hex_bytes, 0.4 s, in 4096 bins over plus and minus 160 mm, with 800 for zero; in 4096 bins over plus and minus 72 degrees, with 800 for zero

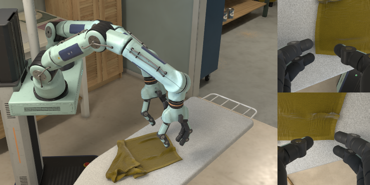R 146 978 1308, 0 100 0, 91 0 42, 39, tips 0 -32 176, 15 29 178, -15 30 178. L 91 978 1476, 19 96 -21, -90 9 -43, 39, tips 0 31 177, 15 -30 178, -15 -30 178. Camera 1950, 0 49 87, 100 0 0

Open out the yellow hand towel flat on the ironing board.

80381481E7FC7FB7F7B818007E38018008277FF8008177FF8037FB8187FE800807BA380080E7FD8007E47FF8007ED7FC
